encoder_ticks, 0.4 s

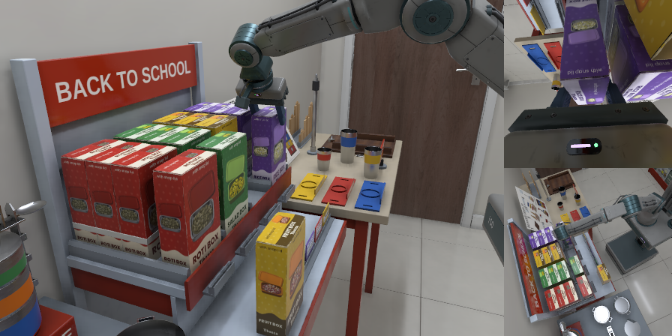R joints -16 49 -34 65 -11 71 92, 681 -145 250, -6 -57 -82, 99 -11 0, 54. Torso joints 542. Base. Camera 451 785 478, 27 -90 -35, -96 -28 -2
1866,2601,1656,2792,1928,2851,3091,54,542,0,0,2048

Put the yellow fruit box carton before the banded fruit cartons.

1867,2599,1658,2790,1931,2855,3088,65,542,0,0,2048
